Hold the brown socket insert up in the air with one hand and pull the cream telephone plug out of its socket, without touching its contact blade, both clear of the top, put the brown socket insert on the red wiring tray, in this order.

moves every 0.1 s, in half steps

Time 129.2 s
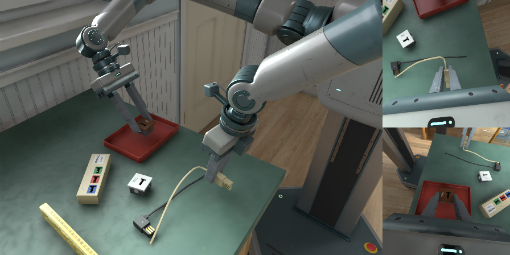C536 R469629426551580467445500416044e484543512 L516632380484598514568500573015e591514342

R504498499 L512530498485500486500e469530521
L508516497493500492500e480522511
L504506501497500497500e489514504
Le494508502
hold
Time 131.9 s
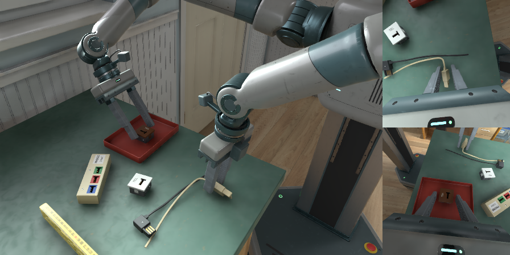C536 R468633427551579466445499416062e483545511 L517637379489599510568500573032e587524339

R478436516 L504430499e519488481
R472424522 L504414499e523468492
R467420526 L502408499e523464499
R465426527 L503412501e520466502
R470440523 L503428501e515474501
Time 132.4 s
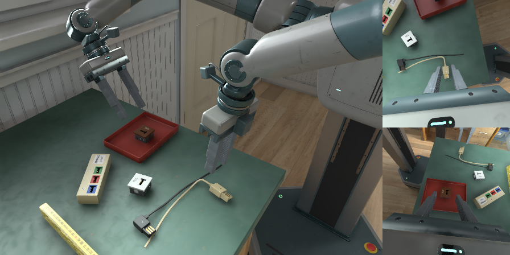C536 R461619431551579466445499417062e485542514 L517620379489599509568501573032e593517337

R478456516 L502448499e509484501
R489472510 L502468499e503492501
L503484501e499500503
R501494502 Le496504501
hold
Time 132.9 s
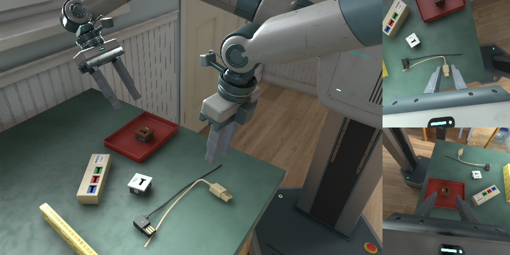C536 R459614433551579466445499416062e485541513 L517615379489599510568500573032e594514337

hold
hold
hold
hold
hold
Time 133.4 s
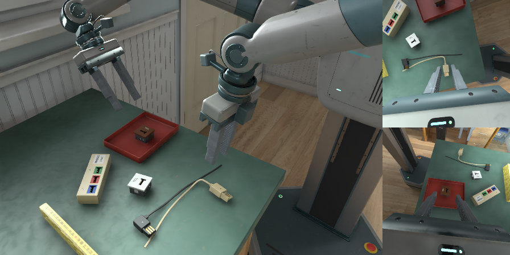C536 R459614433551579466445500416062e485541513 L517615379489599510568500573032e594514337

hold
hold
hold
hold
hold
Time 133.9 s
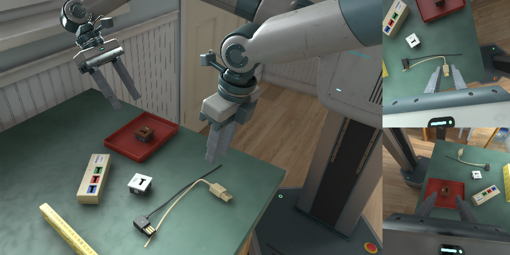C536 R459614433551579466445500416062e485541513 L517615379489599510568500573032e594514337

done
